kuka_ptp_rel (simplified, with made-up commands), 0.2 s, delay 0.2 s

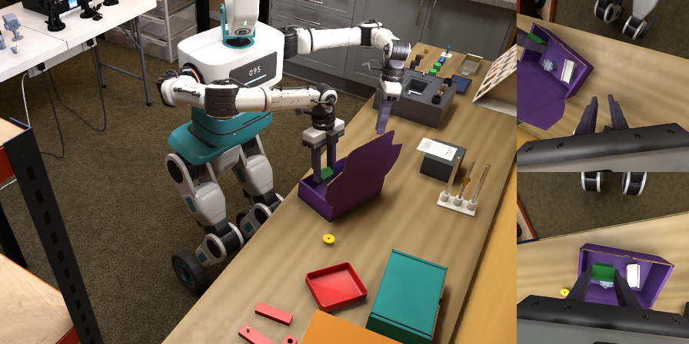R joints 113 12 -107 91 102 -77 79, 480 -14 91, 17 -2 -99, 6 100 -1, 47. L joints 95 58 -78 100 -80 92 -95, 484 254 136, 12 -21 -97, -64 73 -24, 25. Torso joints 280. Base. Camera 1157 -957 1064, -54 53 -65, 68 73 2

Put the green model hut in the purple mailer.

R: PTP_REL {A1 -2.10, A2 -0.79, A3 -1.80, A4 -1.02, A5 -1.70, A6 2.21, A7 0.14}
R: GRIP(42.4)
L: PTP_REL {A1 0.02, A2 -0.04, A3 0.00, A4 -0.05, A5 0.01, A6 0.02, A7 0.00}
